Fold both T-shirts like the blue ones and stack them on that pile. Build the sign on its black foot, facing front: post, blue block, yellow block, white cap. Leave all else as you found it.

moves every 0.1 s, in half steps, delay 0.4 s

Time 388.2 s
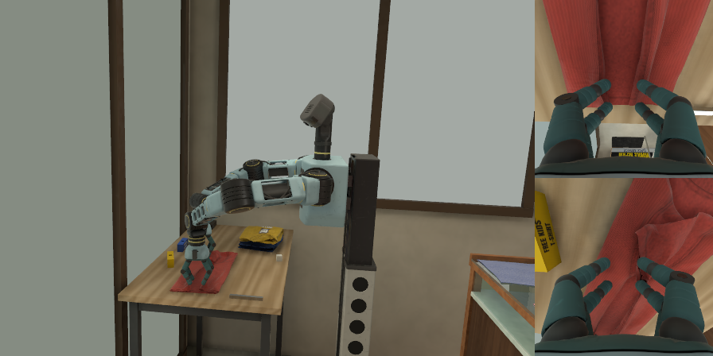C509 R432649661503600501595497533034t519475631i519525631m481525631r481475631e484568711 L438653603503600500600497498033t518525631i519475631m481476631r481524631e476563548

R507470491498508502500 L498474498500492502500
R505476492 L500478498500494502500
R504480494500504502500 L500484498
L502490498
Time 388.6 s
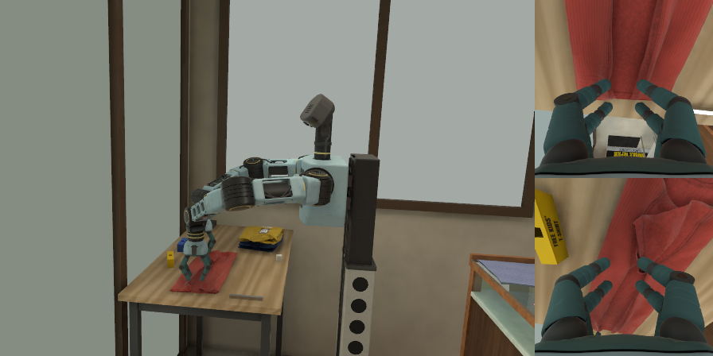C509 R433644659501600501596499527034t519475631i519525631m481525631r481475631e484566711 L436649603501600500600499504033t518525631i519475631m481476631r481524631e477561546

R504492498500502500500 L502494500500498500500
hold
hold
hold
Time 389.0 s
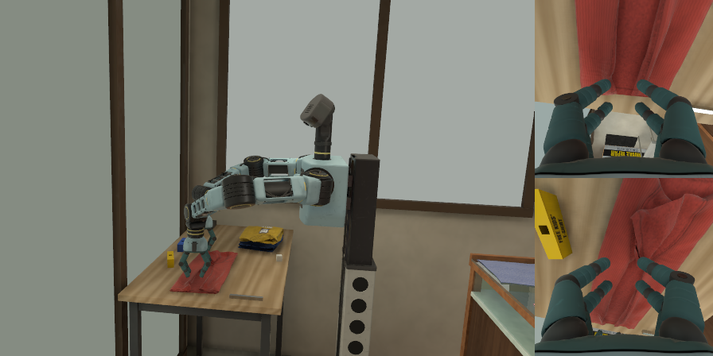C509 R433641658500600500597500525034t519475631i519525631m481525631r481475631e484564712 L436646602501600500600499506033t518525631i519475631m481476631r481524631e477560546

B500502505
B500507519
B500513537
B500517548
B500518547
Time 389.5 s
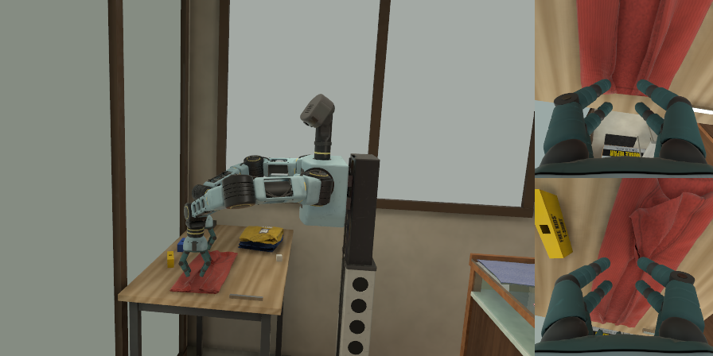C509 R433641658500600500597500524034t519475631i519525631m481525631r481475631e483564711 L436646602501600500600499507033t518525631i519475631m481476631r481524631e478560545

B500514536
B500506517
hold
hold
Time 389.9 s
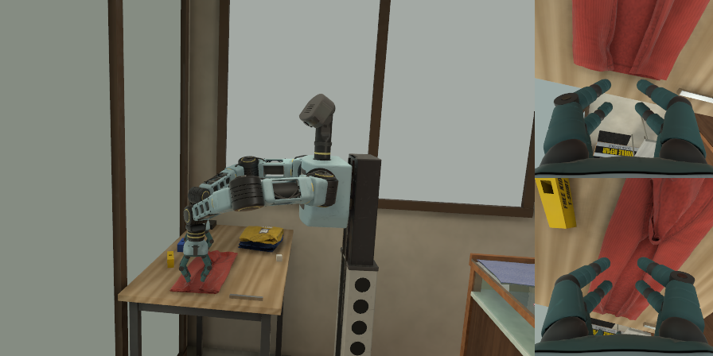C509 R431641638500600500594500535034t519475631i519525631m481525631r481475631e474564695 L440646584501600500598499518033t518525631i519475631m481476631r481524631e489560529

hold
hold
L503500492
hold
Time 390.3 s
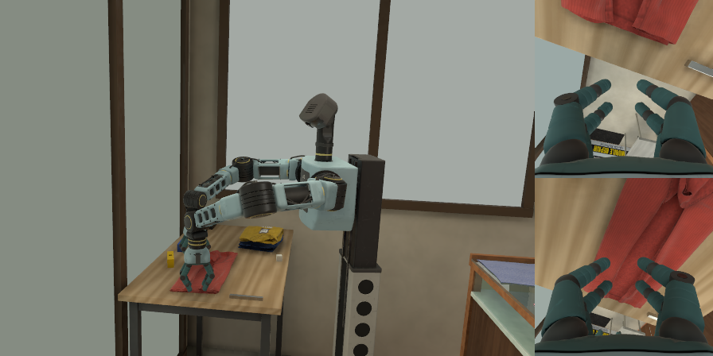C509 R431641630500600500592500539034t519475631i519525631m481525631r481475631e472564691 L442646575501600500598499522033t518525631i519475631m481476631r481524631e491560526

hold
hold
hold
hold
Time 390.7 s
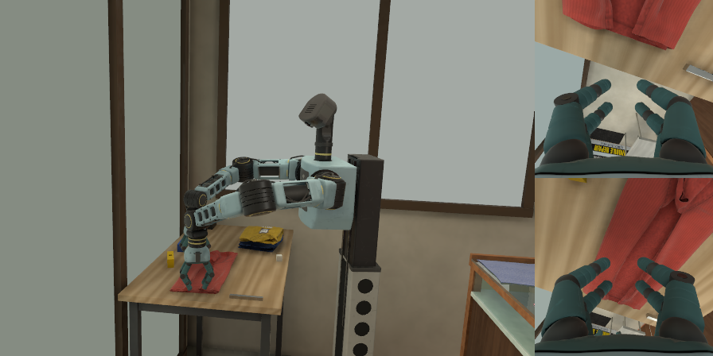C509 R431641630500600500592500539034t519475631i519525631m481525631r481475631e472564691 L442646575501600500598499522033t518525631i519475631m481476631r481524631e492560526

hold
R512498499500508500500t500499500i500501500m500502500r500499500 L498496504500494500500t500502500i500498500m500498500r500502500
R520496500500518500500 L495494508500488500500
R534496497500532500500 L489490511500480500500
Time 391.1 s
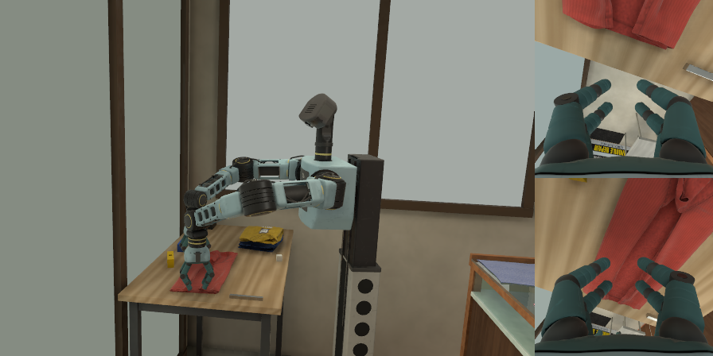C509 R431641630500600500592500539034t519475631i519525631m481525631r481475631e472564691 L442646576501600500598499522033t518525631i519475631m481476631r481524631e492560526

R543494494500542500500 L485490513500474500500
R551494490500548500500 L481488514500470502500
R551494488500550500500 L481488516500468502500
R551496486500552500500 L480488518500466502500
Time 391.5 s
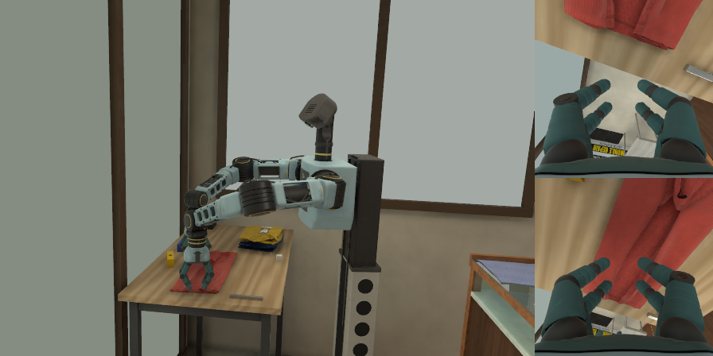C509 R432640630500600500594500534035t519474631i519526631m481526631r481474631e472563692 L441645576501600500597499525036t518526631i519474631m481474631r481526631e491560526

R547496486500552500500e498490502 L482490519500466500500
R546496484500554500500e498492496 L482492521500466500500
R542498481500554500500e501488494 L482492519500466502500
R538498481500552498500 L482492521500468502500
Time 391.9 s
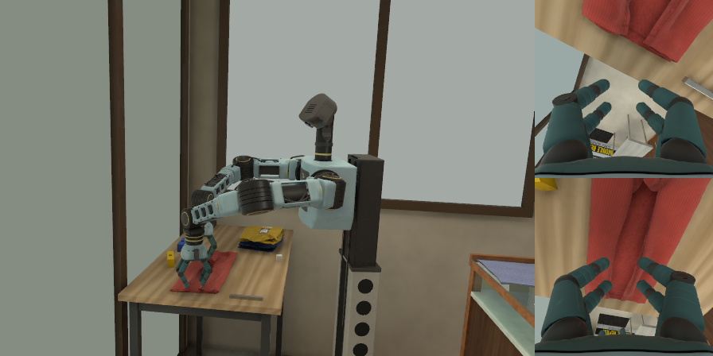C509 R439640628500600500600500510036t519474631i519526631m481527631r481474631e473562694 L438644578501600500592499540037t518526631i519474631m481474631r481526631e489560529

R534498479498552498500 L482494519500468502500
R528498478498552500500 L482494521500468500500
R522498478500552500500 L482496521500466500500
R516500477500552500500 L482496521500466500500
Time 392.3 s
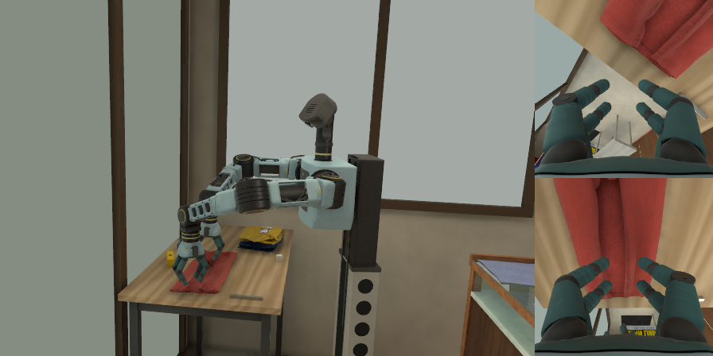C509 R446639626499600500598501481036t519474631i519526631m481527631r481474631e473561694 L435643581500600500583499556037t518526631i519474631m481474631r481526631e487560532

R510500477500554500500 L484498521500468502500
R506500474500552500500 L484498521500468500500
R504502472502552500500 L484500523502470500500
R505502470502552500500e497502464 L484500523502470500500
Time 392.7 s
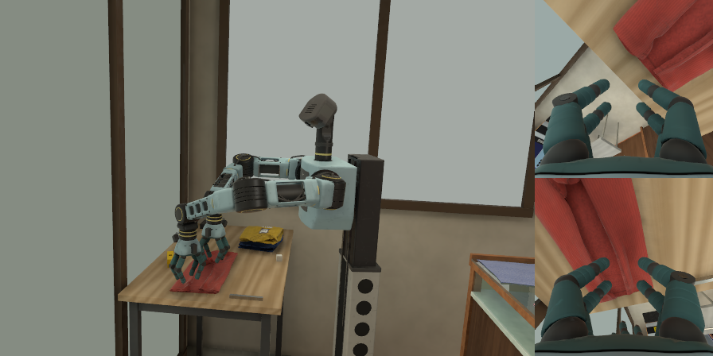C509 R450639622500600500589500455036t519474631i519526631m481527631r481474631e472561691 L432642584501600500572499570037t518526631i519474631m481474631r481526631e485560536

R505504468502552502500e497502460 L486500523502470500500
R503506466502554502500e498500458 L486502523502470500500
R503508464502552502500e500506456 L486502525502472500500
R503508460502552502500 L486504525502472500500
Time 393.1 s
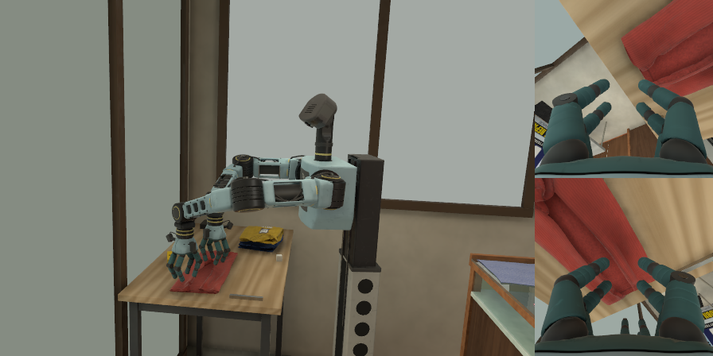C509 R451640618500600501573500432036t519474631i519526631m481527631r481474631e472562687 L429642587501600501559499581037t518526631i519474631m481474631r481526631e483561540

R504508458502552502500 L486504525502470500500
R504510456502552502500 L486504525502470500500
R504512456502552502500 L486506527504470500500
R504512454502552502500 L486506527504470500500
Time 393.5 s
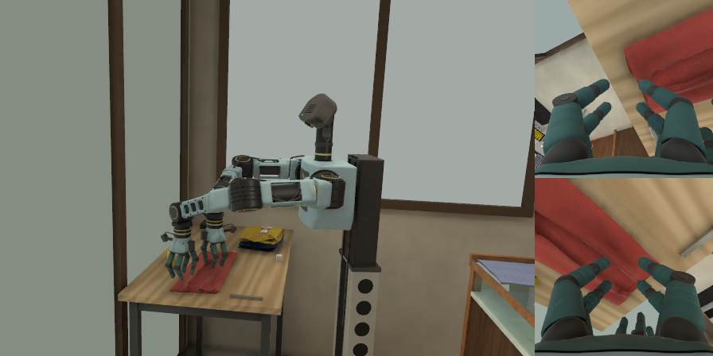C509 R451641613500600502552502414036t519474631i519526631m481527631r481474631e472562681 L426642590501600502546498589037t518526631i519474631m481474631r481526631e482562544

R502514454502552502500 L488508527502472500500
R502514456502550502500 L490508525502472500500
R504512458502546502500 L492508525502474500500
R503510466500538502500 L492506521502478500500
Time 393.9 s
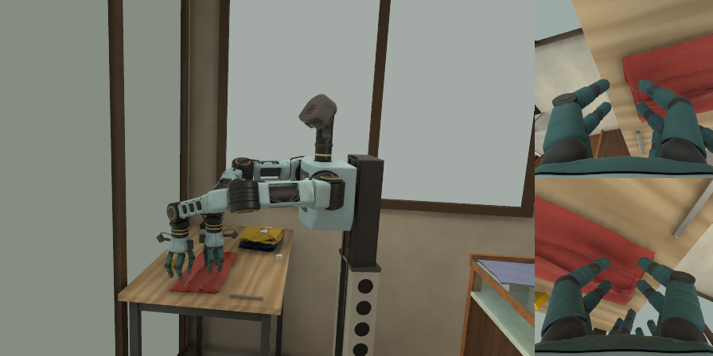C509 R451642606500600504526504403036t519474631i519526631m481527631r481474631e473564673 L424643594501600503531497595037t518526631i519474631m481474631r481526631e481564548

R504508472500530502500 L494504518502484500500
hold
hold
R502500498 L502500502500498500500
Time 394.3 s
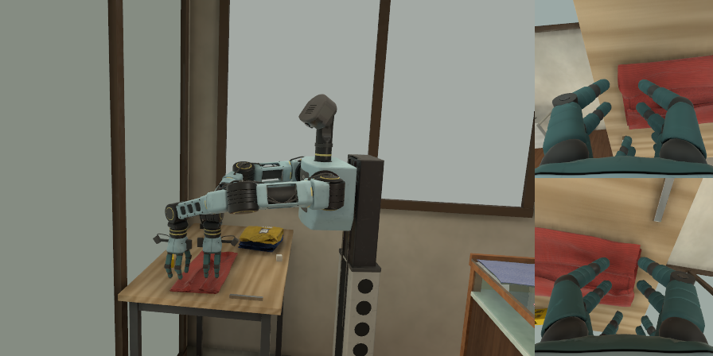C509 R451645599500600505500505400036t519474631i519526631m481527631r481474631e475567665 L422645598501600505516495599037t518526631i519474631m481474631r481526631e480566552

hold
hold
hold
R502504502 L502504502
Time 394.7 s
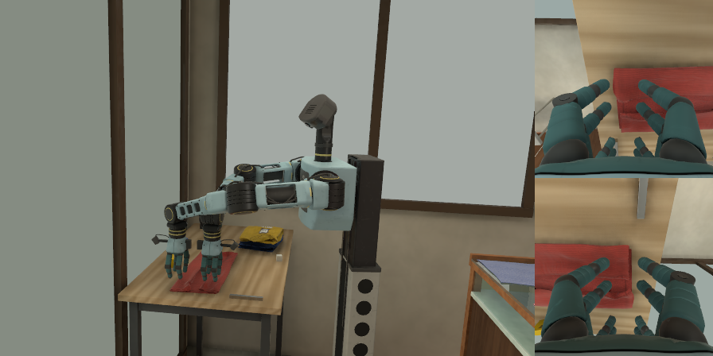C509 R452646596500600505490505401036t519474631i519526631m481527631r481474631e476568663 L421645599500600505511495599037t518526631i519474631m481474631r481526631e479566553

R502516502e503514494 L502516502e497512508
R502532502e503530494 L502532502e497528508
R502542502e502542496 L502542500e498542504
R502540500e500544498 L502540500e500544504
R502526500 L502526500
L504512500
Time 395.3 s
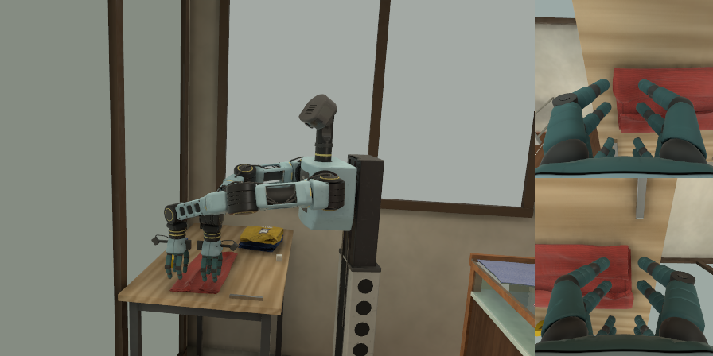C509 R452647596500600505489505401036t519474631i519526631m481527631r481474631e476570662 L421647599501600505511495599037t518526631i519474631m481474631r481526631e479568554

hold
hold
hold
R502500502
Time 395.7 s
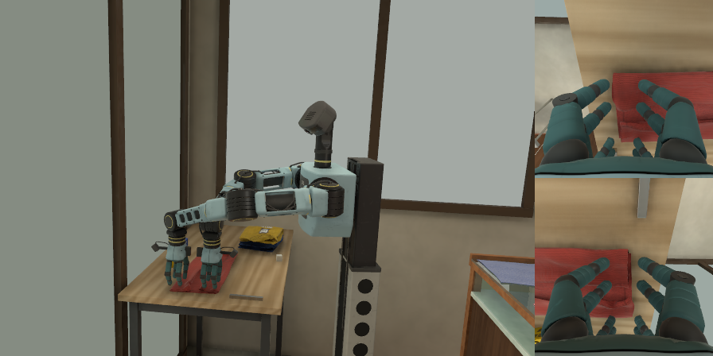C509 R451653596500600505490505401036t519474631i519526631m481527631r481474631e476575662 L421653599501600505511495599037t518526631i519474631m481474631r481526631e479573554

hold
R502500502 L502500502
R503508508 L502508504
R505516514500500498500 L502514504
R505516514 L502514504
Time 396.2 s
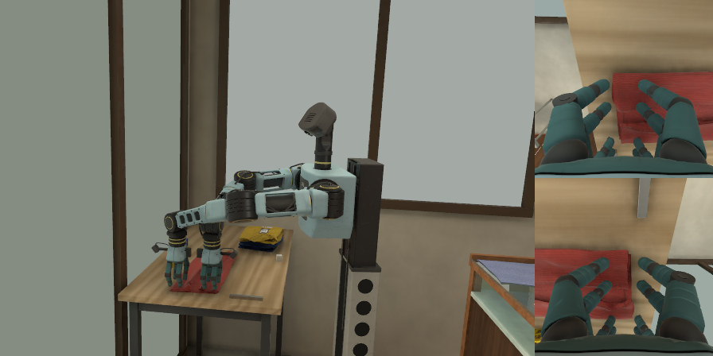C509 R452653596500600505490505401036t519474631i519526631m481527631r481474631e476575662 L421653599501600505511495599037t518526631i519474631m481474631r481526631e479573554

hold
L504504502
hold
hold
hold
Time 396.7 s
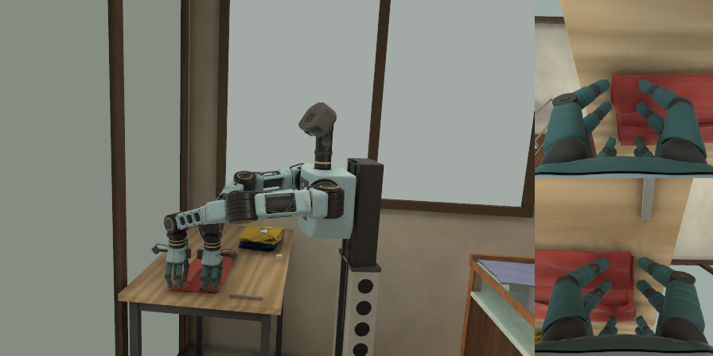C509 R452655597501600505490505401036t519474631i519526631m481527631r481474631e476576663 L421655600501600505511495599037t518526631i519474631m481474631r481526631e479574555

R502500502 L502500502
R502510502 L502510502
R502520502 L502522502
R502526502 L502528500
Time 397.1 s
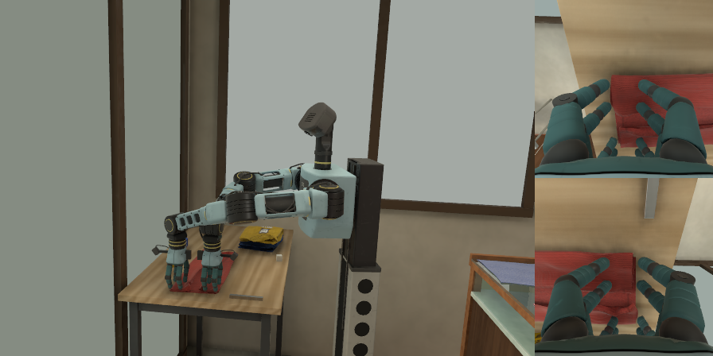C509 R452655598501600505490505401036t519474631i519526631m481527631r481474631e476576664 L421655600501600505511495599037t518526631i519474631m481474631r481526631e479574555

R502524502 L502528500
R502520502 L502520500
R502514502 L502514500
R502508502
R502506502r500499501
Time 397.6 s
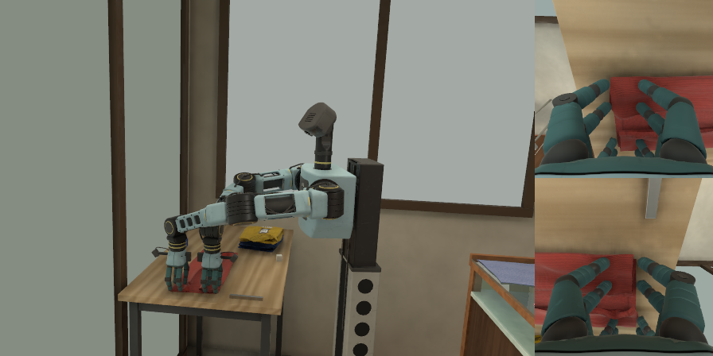C509 R452658598501600505490505401036t519474631i519526631m481527631r481474631e476578663 L421659600501600505511495599037t518526631i519474631m481474631r481526631e479577556

Rm500500501 L502508500
Rt500499501i500501501
Lm500499501
Lr500500501
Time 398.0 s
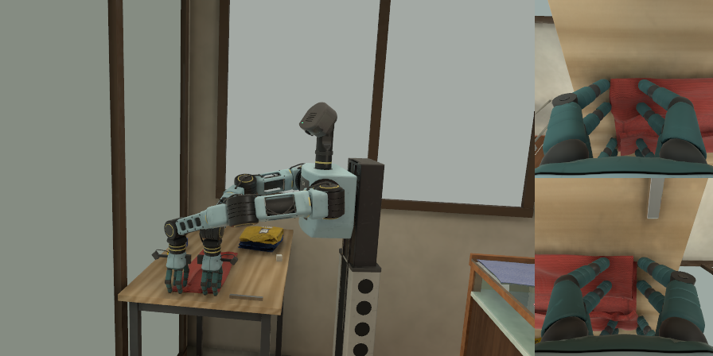C509 R452660598501600505490505401036t519474631i519526631m481527631r481474631e476579663 L421660600500600505511495599037t518526631i519474631m481474631r481527631e479577557

Rr500498501
Li500499501
Rt500506499i500495500m500495500r500504500 Lt500495500i500504500m500504500r500495500
R502506504r500505500 L504508502
R501504506502500500500t500506500 L504506504502500500500t500495500i500505500m500505500
R501504508504500498500t500505500i500495500m500495500r500505500 L503506506t500495500i500505500m500505500r500495500
Rt500505500i500495500m500495500r500505500 L503504506504500500500t500495500i500505500r500495500
R501504506504500498500t500505500i500495500m500495500r500505500 L503504506504500500500t500495500i500505500m500505500r500495500
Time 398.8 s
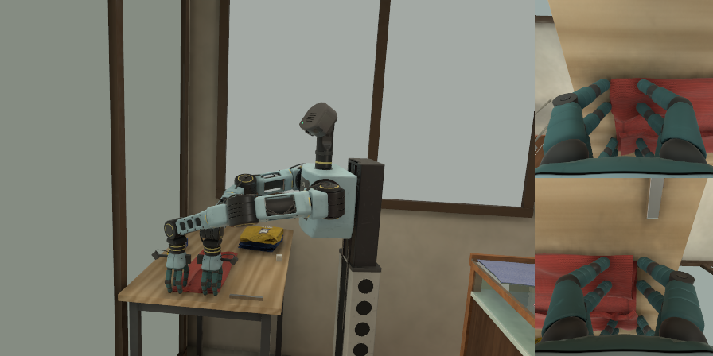C509 R452659598501600505490505401031t519477631i519524631m481525631r481475631e476579663 L421660600501600505511495599032t518523631i519475631m481475631r481526631e479577557

R501504508t500505500i500495500m500495500r500499500 L503506506504500500500t500495500i500505500m500499500r500501500
R501504508504500500500t500505500i500495500m500495500 L503504506504500500500t500495500i500505500
R501504508504502498500t500505500i500495500m500495500r500498500 L503504508504500500500t500495500i500505500
R501504510504502498500t500505500i500495500m500495500 L503504508504500500500t500495500i500505500
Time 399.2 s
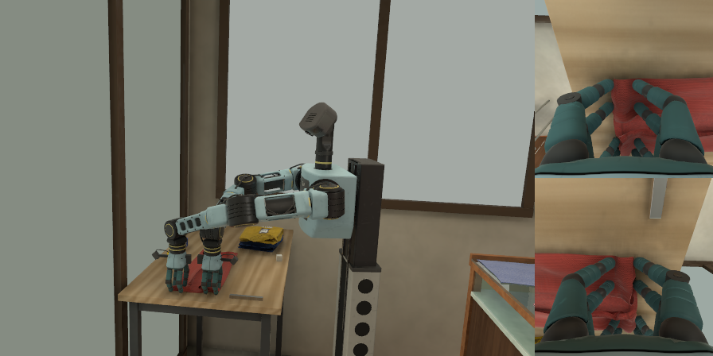C509 R452659598501600507490507401020t519483631i519519631m481520631r481479631e476579662 L421660601501600507511493599021t518517631i519481631m481478631r481522631e479577556

R503504510504502498500t500505500i500495500m500495500 L503506508504500500500t500495500i500505500
R503502510504500498500t500506500i500495500m500495500 L503506508504500500500t500495500i500505500m500499500
R503504510t500506499i500495500m500495500 L503506508504500500500t500495500i500505500
R501504508504500500500t500506499i500495500m500495500 L503504508506500501500t500495500i500505500m500499501
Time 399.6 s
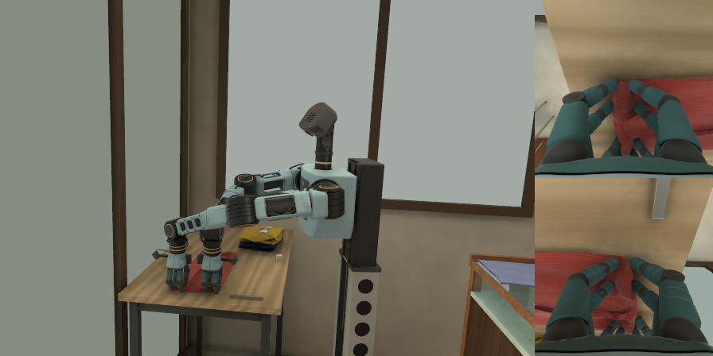C509 R452659599501600509489509401009t519488631i519514631m481515631r481479631e476579662 L421659601501600509511491599009t518511631i519486631m481476631r481523631e479577556

R501504508504500500500i500494499m500495500 L503504508t500494500i500506500m500499501
R501504508t500502499i500498499m500495500 L503506508t500493499i500507499
Rm500495500 Lt500493497i500509496m500506499r500494499
R501504506m500495500 Lt500483490i500525486m500523493r500477492
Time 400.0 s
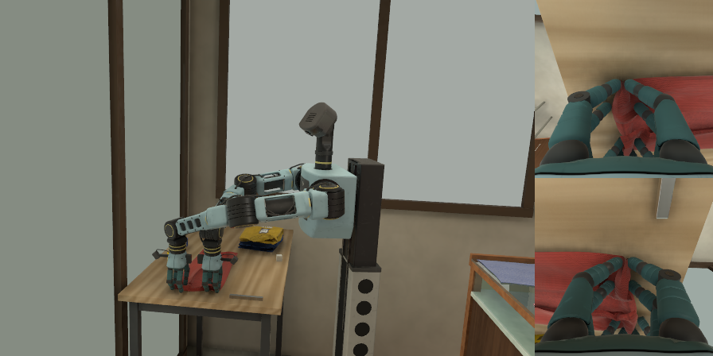C509 R452659600502599510489510401004t519492632i519512632m481510631r481478631e476578662 L421659602501599510511490599002t518507632i519489632m481473630r481523631e479578556

Ri500499499m500494499 L501506506t500475483i500537475m500537484r500465483
Ri500498499m500498499r500501500 Lt500472481i500540471m500535482r500467481
Rt500511495i500484493m500485492r500516495 Lt500471481i500541471m500524487r500477486
Rt500520489i500470484m500474482r500530487
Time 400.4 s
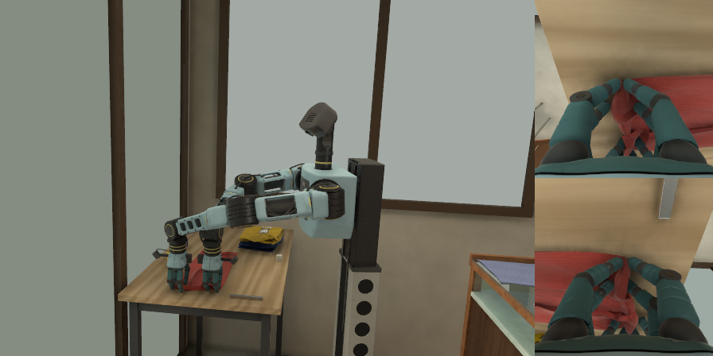C509 R452659601502599511489512401004t519492632i519512631m481506632r481478631e476578662 L421659603501599511511489599000t518506632i519489632m481479630r481517629e479578556

Rt500525484i500463475m500468474r500536480 Lr500478486
Rt500525484 L504504502500500498500
hold
hold
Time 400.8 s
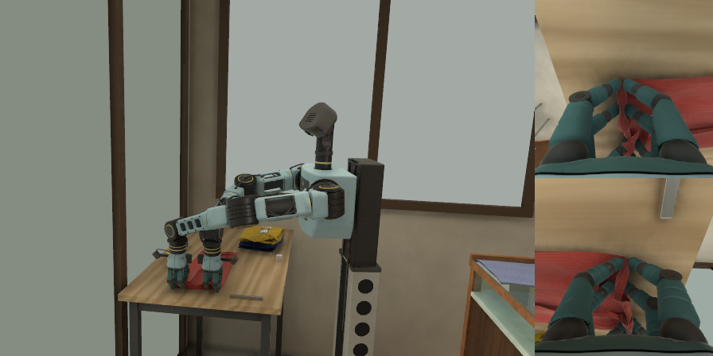C509 R452660601502599512489512401001t518493631i519511630m481500629r481483630e476579662 L421659603500599512511488599000t518506632i519490632m481489627r481507626e479578555

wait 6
L504504500
hold
R502492504 L504494504
R501478506 L505482508
R503460512 L507462517
R504444520498500502500 L506444525498500500500
R506434529496500502500 L507434533
R507432537 L509434539496500500500
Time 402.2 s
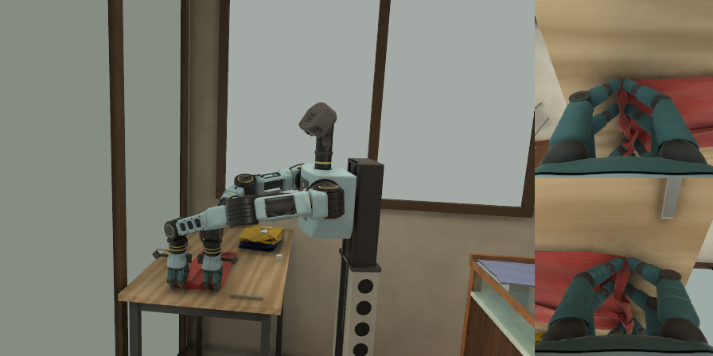C509 R452659601501599512490512401001t518494631i519511630m481500629r481483630e476578663 L421659603501599512510488599000t518506632i519490632m481489627r481507626e479578555

R506436545496500500500e487456559 L508436545496500500500
R508440551 L510440551
R509444555496500500500 L509442557496500500500
R509448559 L511448559
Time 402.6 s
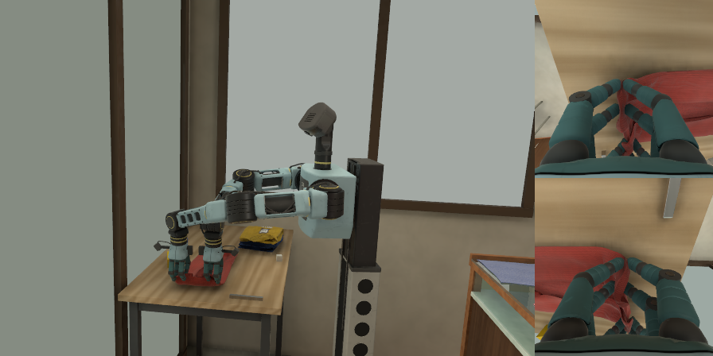C509 R452650605501599510489510401001t518494631i519511630m481500629r481483630e474572669 L422650607501599511510489599000t518506632i519490632m481489627r481507626e479573556

R511454563496500500500 L509452563496500500500
R510458567 L510458565
R510464569496500500500 L510464569496500500500
R510466571e510474573 L512466571496500502500
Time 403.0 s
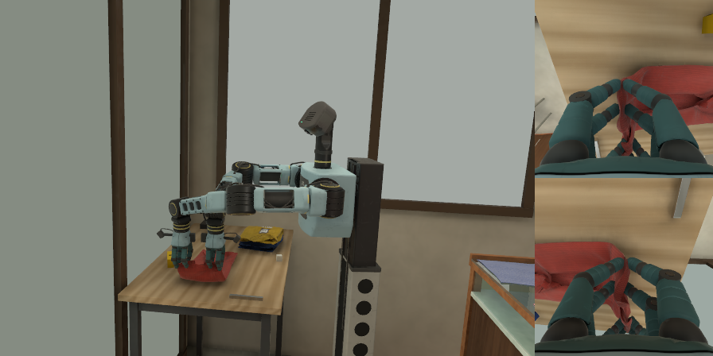C509 R453641612500600508490508401001t518494631i519511630m481500629r481483630e472566680 L422641615501600509510491599000t518506632i519490632m481489627r481507626e478568562

R510472573496500500500 L512470573496500502500
R512474575 L514474573
R512478571 L512478571496500502500
R510484567498500500500 L512484565
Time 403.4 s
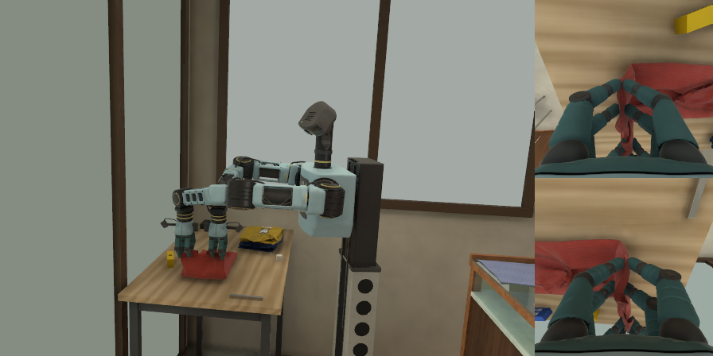C509 R454635623500600506490506401001t518494631i519511630m481500629r481483630e473562692 L423636626502600507510493599000t518506632i519490632m481489627r481507626e478566571

R509488555 L509488555
R506492545 L508492543
R506496529 L506496529m500524486
hold
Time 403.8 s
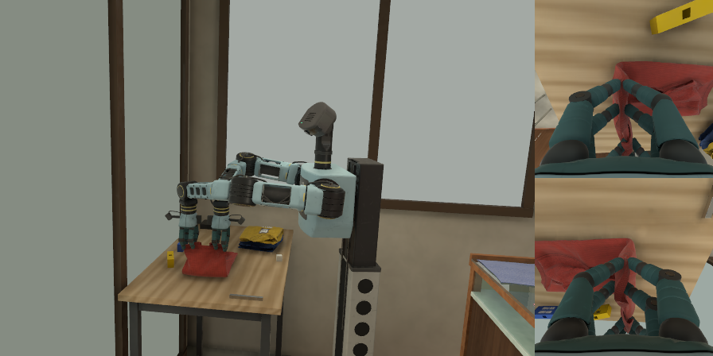C509 R456632634500600504490504401001t518494631i519511630m481500629r481483630e475559703 L425632637501600505510495599000t518506632i519490632m481489627r481507626e480567582

L504498504
hold
hold
hold
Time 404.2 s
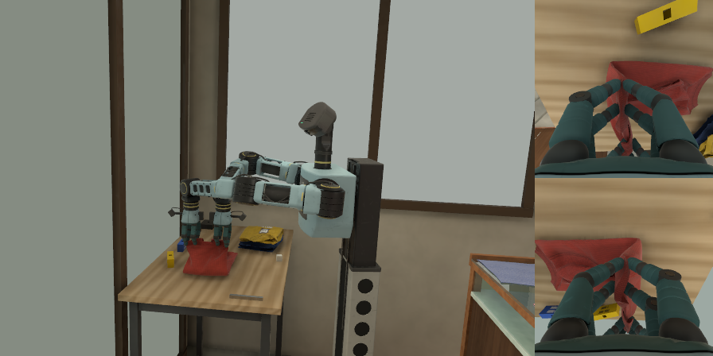C509 R456631640500600504490504401001t518494631i519511630m481500629r481483630e477559709 L425631643501600504510496599000t518506632i519490632m481489627r481507626e482568590

hold
L504498496
L506498495
hold
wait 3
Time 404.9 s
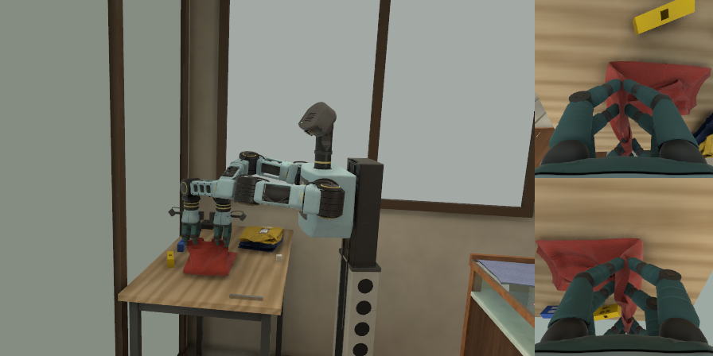C509 R456631640500600504490504401001t518494631i519511630m481500629r481483630e477559709 L425631643501600504510496599000t518506632i519490632m481489627r481507626e482568590

R502498496
R503498494 L503500494
R503498488 L503500488 B500498498
R504500482 L504500478 B501496496
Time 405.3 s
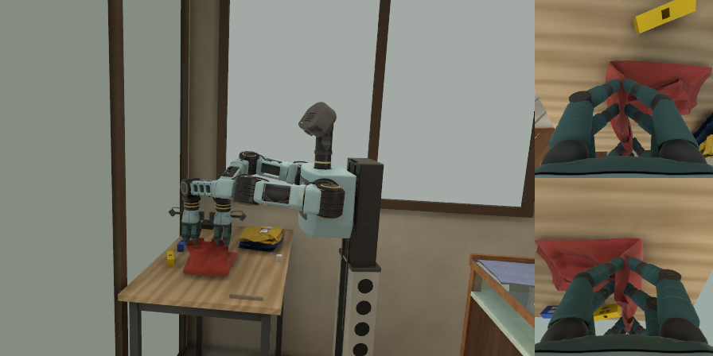C509 R456631640500600504490504401001t518494631i519511630m481500629r481483630e477559709 L425631643501600504510496599000t518506632i519490632m481489627r481507626e482568589

R504500476500498500500 L504498472498498500500 B501494494
R505500470498496500500 L505498464498496500500 B501493492
R505498462 L506498454500494500500 B502491490
R506498452498494500500e487498461 L509498447500494500500 B502490489
R505498446500494500500 L507498438500494500500 B502488488
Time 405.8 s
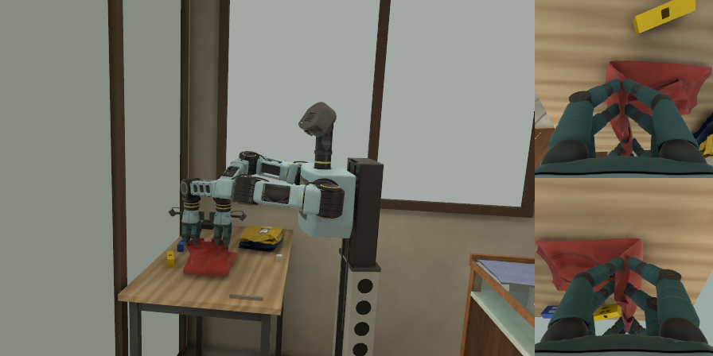C509 R456631640500600504489504401001t518494631i519511630m481500629r481483630e477559710 L425631643501600504511496599000t518506632i519490632m481489627r481507626e480567588

R505498440500492500500 L506498430500492498500 B502487486
R508498434500492502500 L506498424500492498500 B503486485
R508500430500492502500 L507500420500492498500 B503485484
R508500426500492502500 L507500416500492500500 B502484483
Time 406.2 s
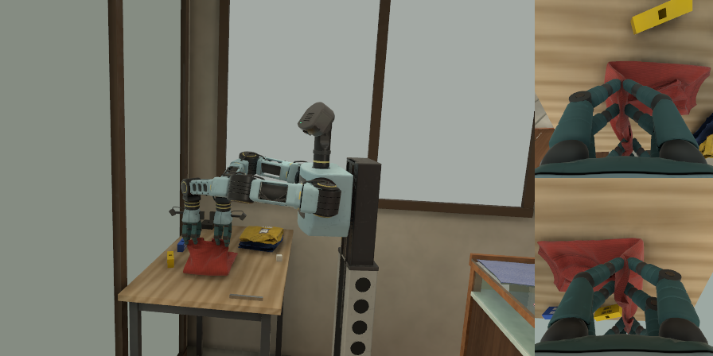C509 R456631641501600503489504401001t518494631i519511630m481500629r481483630e477559711 L425631644501600504511496599000t518506632i519490632m481489627r481507626e476565585

R509500422500490500500 L509498412500490500500e501478418 B502484483
R511498421498490500500 L510498410500490500500e505480416 B503484483
R509498418498490500500 L510498409500490500500 B503483482
R507500420498490500500 L508500408498490498500 B503483482
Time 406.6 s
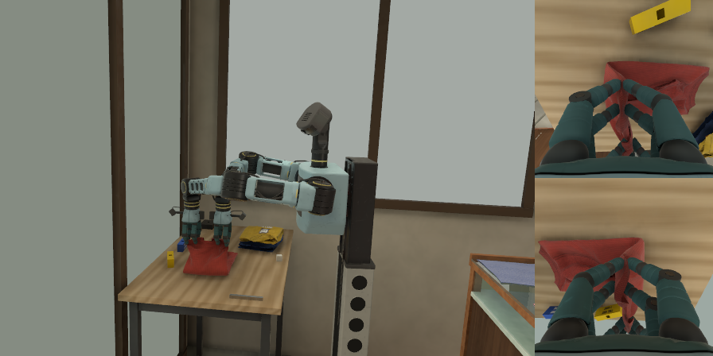C509 R456631642500600504488504401001t518494631i519511630m481500629r481483630e477560712 L425631645501600504512496599000t518506632i519490632m481489627r481507626e471562583

R509500420500490502500e495504423 L508500410498490498500 B503484482
R511498423500490502500e497504423 L508498410498490498500 B503484483
R509498422500490502500e499504424 L508498412500492500500 B502484483
R508498426498492500500e500508430 L509498416500492500500 B502485484
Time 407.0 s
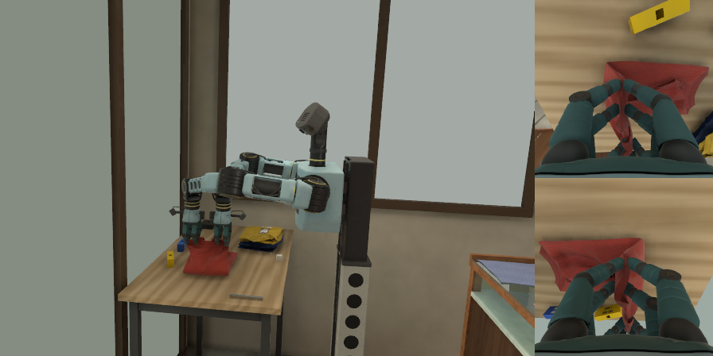C509 R456631642501600504488504401001t518494631i519511630m481500629r481483630e478561712 L425631645500600504512496599000t518506632i519490632m481489627r481507626e468559581

R508498432498492500500 L509498422500492500500 B502486485
R507498436498492500500 L506498428498492500500 B503487486
R507500440500492502500 L506500434498492500500 B502488488
R506500448500494502500 L505500442 B502490489
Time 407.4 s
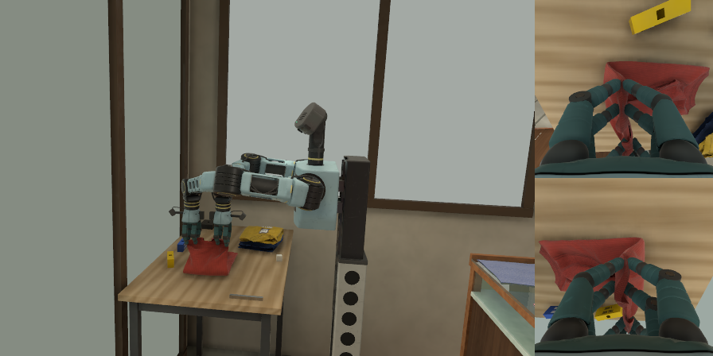C509 R456631642501600504489504401001t518494631i519511630m481500629r481483630e480562711 L425631645501600504512496599000t518506632i519490632m481489627r481507626e466558580

R506500454500494502500 L506498448500494500500 B502491491
R507498462 L506498456 B502493492
R505498470498496500500 L503498466500496500500 B501495494
R504498478 L502498474 B500496495
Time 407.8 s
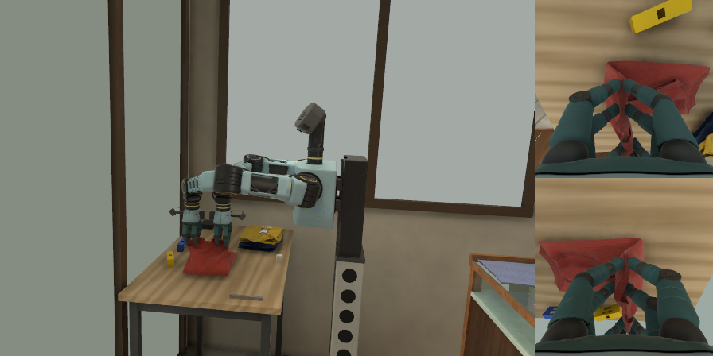C509 R456631641501600504489504401001t518494631i519511630m481500629r481483630e483563710 L425631644501600504511496599000t518506632i519490632m481489627r481507626e466557580

L503498484
hold
hold
R502500498
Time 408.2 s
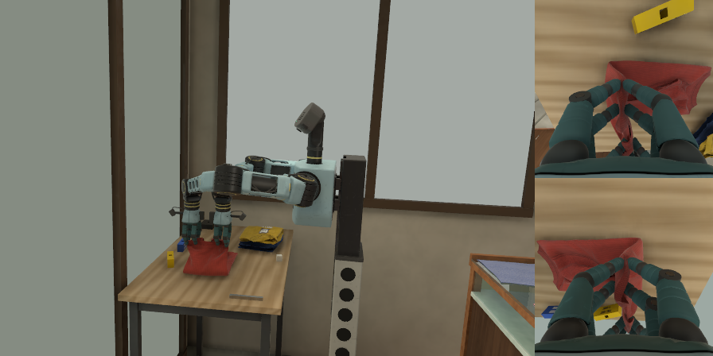C509 R456631640501600504489504401001t518494631i519511630m481500629r481483630e484564708 L425631643501600504511496599000t518506632i519490632m481489627r481507626e466557579

L502500500
hold
hold
hold
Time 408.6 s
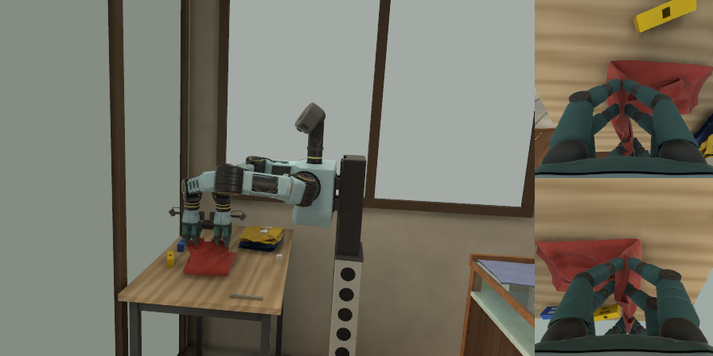C509 R456631640501600503489504401001t518494631i519511630m481500629r481483630e485564708 L426631642501600504511496599000t518506632i519490632m481489627r481507626e467557578

hold
R502498504 L502498504
R503500512 L503498512
R506500525498500500500 L506500527498500500500
R507504539496500502500 L508502543496500502500
R508506551494500501500 L509504555494500501500
R509508559494500501500 L509508563494500501500
